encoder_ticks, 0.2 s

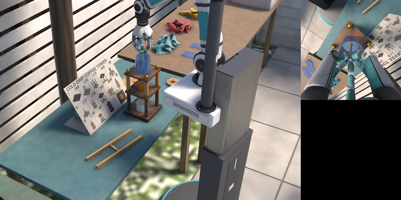R joints 1 4 120 0 56 3, 482 -3 416, 0 0 -100, 100 -5 0, 19, tips 0 -18 147, 17 -5 146, 10 14 147, -10 14 147, -17 -5 146. Torso joints 846. Base. Camera -765 1376 1438, 53 -61 -59, -76 -66 0
2055,2093,3415,2048,2683,2077,19,0,-18,147,17,-5,146,10,14,147,-10,14,147,-17,-5,146,846,0,0,2048

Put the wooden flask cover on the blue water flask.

2062,2071,3389,2048,2731,2070,34,0,-26,147,25,-8,146,15,21,147,-15,21,147,-25,-8,146,846,0,0,2048
